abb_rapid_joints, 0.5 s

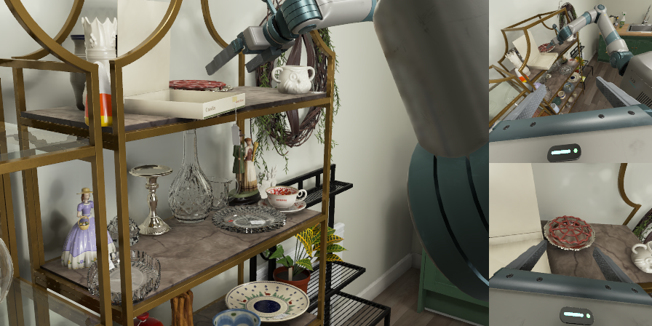R joints 13 117 -4 124 56 -81 -87, 502 -673 456, 50 -72 -48, -82 -58 1, 118. L joints 94 30 -32 103 -56 85 -8, 453 36 625, -12 -87 -48, -99 16 -5, 128. Torso joints 856. Camera 633 687 541, -12 -97 -23, -99 12 1
T_ROB_R: MoveAbsJ [12.8,117.3,-4.1,124.3,55.6,-80.9,-87.3], vmax, fine, tool0;
T_ROB_R: g_MoveTo 118.1;
T_ROB_L: MoveAbsJ [93.7,29.6,-31.6,103.0,-56.4,85.3,-7.5], vmax, fine, tool0;
T_ROB_L: g_MoveTo 128.0;
Set_torso [855.8];

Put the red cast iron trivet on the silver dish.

T_ROB_R: MoveAbsJ [12.7,117.5,-3.9,124.4,56.3,-81.0,-87.5], vmax, fine, tool0;
T_ROB_L: MoveAbsJ [93.7,29.6,-31.6,103.1,-56.5,85.3,-7.5], vmax, fine, tool0;
